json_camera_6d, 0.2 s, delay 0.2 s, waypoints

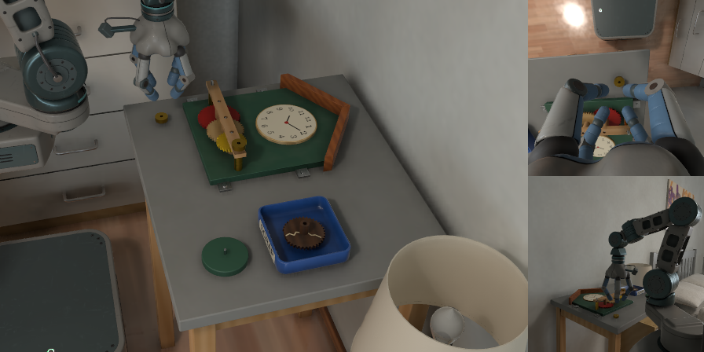R -200 -179 1455, -3 74 67, 54 -55 64, 39, tips 0 -29 158, 29 0 157, 0 29 158, -30 0 157. Base. Camera 937, 4 -74 -67
{"arm": {"position": [-0.200, -0.179, 1.455], "rotation": [-0.843, -0.382, 0.378, 0.537, -0.553, 0.637], "gripper": 0.039, "thumb": [0.000, -0.029, 0.158], "index": [0.029, 0.000, 0.157], "middle": [0.000, 0.029, 0.158], "ring": [-0.030, 0.000, 0.157]}, "base": [0.000, 0.000, 0.000]}

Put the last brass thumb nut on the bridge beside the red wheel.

{"arm": {"position": [-0.208, -0.151, 1.489], "rotation": [-0.998, -0.056, 0.011, 0.046, -0.673, 0.738], "gripper": 0.039, "thumb": [0.000, -0.029, 0.158], "index": [0.029, 0.000, 0.158], "middle": [0.000, 0.029, 0.158], "ring": [-0.029, 0.000, 0.157]}, "base": [0.000, 0.000, 0.000]}
